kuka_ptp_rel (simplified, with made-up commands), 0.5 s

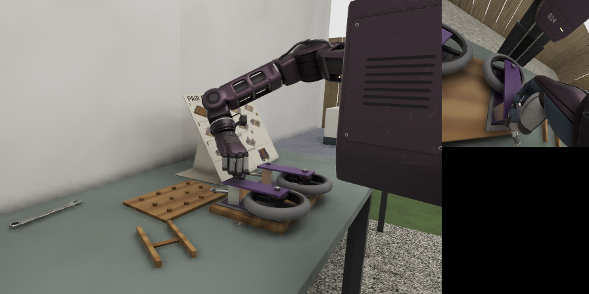R joints 99 19 -122 80 140 -81 -121, 432 -51 77, 0 0 -100, -97 26 0, 5, tips 14 25 91, 15 50 92, 5 37 62, -8 33 55, -18 33 50. Torso joints 640. Base. Camera -88 435 307, 75 -63 -21, -64 -77 1

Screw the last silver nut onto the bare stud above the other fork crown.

PTP_REL {A1 0.61, A2 5.23, A3 -0.38, A4 4.77, A5 2.03, A6 10.02, A7 12.38}
GRIP(1.8)
SET_thumb({thumb_x 0.9, thumb_y 3.6, thumb_z -1.5})
SET_index({index_x 1.1, index_y -3.7, index_z -2.0})
SET_torso({t1 1.4})
